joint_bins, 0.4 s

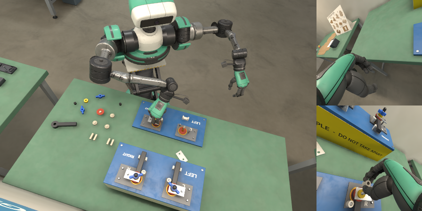R joints 120 22 -106 100 -102 102 -54, 518 -80 112, 0 -1 -100, 60 -80 1, 9, tips 16 31 124, 24 54 126, 6 57 125, -10 43 56, -22 42 51. L joints 128 94 -104 118 76 -71 32, 479 399 151, 1 -1 -100, -100 -10 -1, 36, tips 15 -21 125, 24 -72 125, 6 -72 125, -10 -40 66, -21 -39 59. Torso joints 205. Base. Camera 920 -288 990, -47 23 -85, 32 95 8

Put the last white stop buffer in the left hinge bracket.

116 62 135 58 130 127 118 0 128 128 128 128 128 128 128 128 128 128 128 128 128 128 128 128 128 128 128 128 128 128 95 128 128 128 128 128 128 128 128 128 128 128 128 128 128 128 128 128 128 128
